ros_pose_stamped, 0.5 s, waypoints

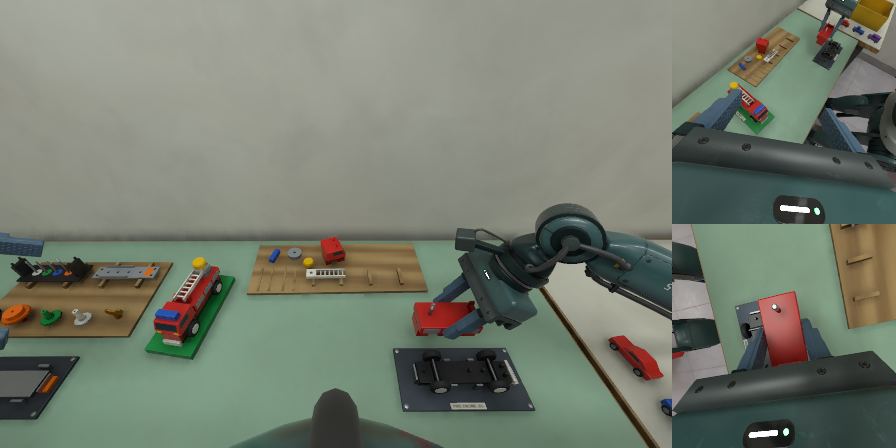R 363 -183 105, 1 46 -89, 100 0 1, 47. L 289 335 278, 38 -73 -57, -90 -42 -6, 110. Base. Head 0 40. Camera 114 0 510, 77 0 -64, 0 -100 0
right_pose: {position: {x: 0.3628, y: -0.1831, z: 0.1047}, orientation: {x: -0.686, y: -0.687, z: -0.172, w: 0.167}}
right_gripper: {position: 0.0468}
left_pose: {position: {x: 0.2895, y: 0.3349, z: 0.2782}, orientation: {x: 0.739, y: -0.486, z: 0.407, w: 0.227}}
left_gripper: {position: 0.1100}
base: {forward: 0.0000, left: 0.0000, turn_left: 0.000}
head: {pan: -0.002, tilt: 0.697}

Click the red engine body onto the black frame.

right_pose: {position: {x: 0.3427, y: -0.1853, z: 0.1022}, orientation: {x: -0.686, y: -0.687, z: -0.171, w: 0.168}}
right_gripper: {position: 0.0361}
left_pose: {position: {x: 0.2897, y: 0.3349, z: 0.2781}, orientation: {x: 0.739, y: -0.486, z: 0.407, w: 0.227}}
base: {forward: 0.0001, left: 0.0000, turn_left: 0.000}
head: {pan: 0.001, tilt: 0.697}
